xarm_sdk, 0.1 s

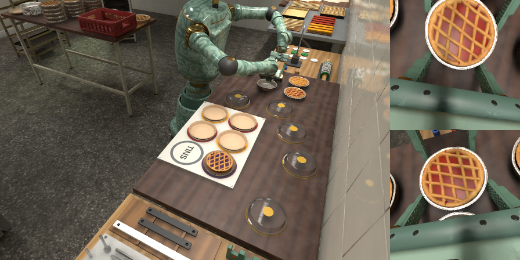R 517 -24 17, 0 72 -70, 100 1 1, 110. L 518 64 16, 0 -50 -87, -100 -1 0, 80. Base. Camera 714 -1460 790, -34 67 -66, 89 45 0
right.set_servo_cartesian([517.3, -24.1, 17.1, 179.2, -45.7, 91.1])
right.set_gripper_position(850)
left.set_servo_cartesian([517.7, 63.5, 16.4, -180.0, -30.1, -89.6])
left.set_gripper_position(620)
base.move(0.0, 0.0, 0.0)

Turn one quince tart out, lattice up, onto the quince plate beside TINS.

right.set_servo_cartesian([517.2, -21.2, 26.8, 178.6, -45.8, 91.2])
left.set_servo_cartesian([517.4, 62.7, 15.9, -179.9, -30.1, -89.6])
